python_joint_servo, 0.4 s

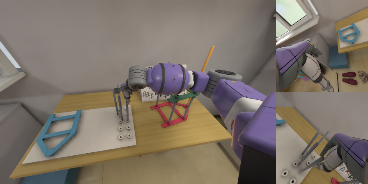R joints 88 60 -71 120 43 -79 69, 510 -223 224, 4 0 -100, 99 -16 4, 11, tips 15 28 125, 15 66 125, 6 44 74, -10 40 66. L joints -2 60 71 125 83 -105 7, 295 456 366, 0 0 -100, -100 0 0, 96, tips 15 12 123, 21 -106 124, 4 -106 125, -13 -107 122. Torso joints 471. Base. Head -34 38. Camera 139 -48 592, 65 -44 -62, -56 -83 0
right.servo_j([1.541, 1.048, -1.246, 2.099, 0.755, -1.382, 1.210])
right.gripper.move(0.011)
right.move_thumb(0.015, 0.028, 0.125)
right.move_index(0.015, 0.066, 0.125)
right.move_middle(0.006, 0.044, 0.074)
right.move_ring(-0.010, 0.040, 0.066)
left.servo_j([-0.027, 1.052, 1.248, 2.187, 1.446, -1.832, 0.124])
left.gripper.move(0.096)
left.move_thumb(0.015, 0.012, 0.123)
left.move_index(0.021, -0.106, 0.124)
left.move_middle(0.004, -0.106, 0.125)
left.move_ring(-0.013, -0.107, 0.122)
torso.move(0.471)
base.move(0.000, 0.000, 0.000)
head.move(-0.593, 0.663)

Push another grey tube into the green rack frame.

right.servo_j([1.539, 1.048, -1.247, 2.098, 0.753, -1.380, 1.211])
right.gripper.move(0.005)
right.move_thumb(0.015, 0.033, 0.125)
right.move_index(0.015, 0.062, 0.125)
right.move_middle(0.006, 0.044, 0.073)
